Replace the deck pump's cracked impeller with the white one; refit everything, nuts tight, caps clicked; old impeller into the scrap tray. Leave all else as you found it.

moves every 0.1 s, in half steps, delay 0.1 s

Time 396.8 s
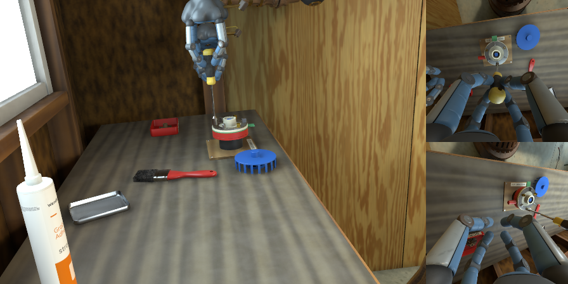C519 R494561603503590457435469430030t500475679i524500679m500525679r475500679e596498653 L495541550500600501553500415025t500523677i524501678m500478677r476500678e557466464

L504496499500594500500
L503496498500592503500
L505498496501592502500e502498513
L505498496500594500500
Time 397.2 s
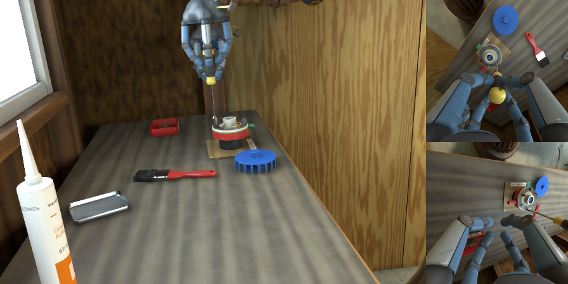C519 R494561604503590457435469430030t500475679i524500679m500525679r475500679e596498653 L495541550500600500485500401025t500523677i524501678m500478677r476500678e557465464

L503496498500594500500
L503498498500594500500m501516491
L503498498501594502500e502500516
L505496496501594502500
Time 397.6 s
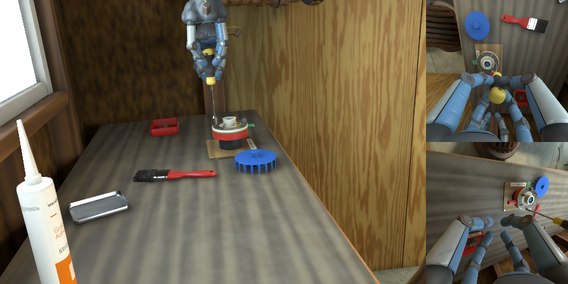C519 R494561604503590457435469430030t500475679i524500679m500525679r475500679e596498653 L495541550501600499423500436025t500523677i524501678m500478677r476500678e557465465

L505496496501594502500
L505498496500594500500e505502514
L503498498500594500500
L504496499500594500500t500491495i481499490m500514492r519501489
